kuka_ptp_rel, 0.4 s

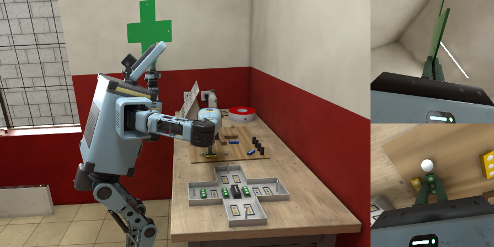R joints 106 62 -89 122 -96 88 -90, 414 -282 29, 0 -1 -100, 50 87 0, 19. L joints 53 -10 25 137 -58 24 132, 345 343 477, 7 3 100, -87 -49 8, 4. Torso joints 440. Base. Camera -249 -1416 635, 40 86 -32, 90 -43 -5

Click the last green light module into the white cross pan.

R: PTP_REL {A1 1.75, A2 0.32, A3 1.49, A4 0.42, A5 2.30, A6 2.13, A7 -0.04}
R: GRIP(0.0)
L: GRIP(0.4)
